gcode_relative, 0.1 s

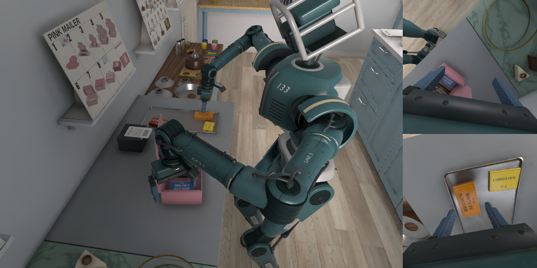R 316 -424 72, 10 -2 -99, 21 98 0, 68. L 483 266 235, -1 1 -100, 92 39 0, 110. Base. Camera 466 807 869, -9 -78 -62, -99 11 0

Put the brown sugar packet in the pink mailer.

T1 G91 G1 X-1.0 Y-0.8 Z-15.1
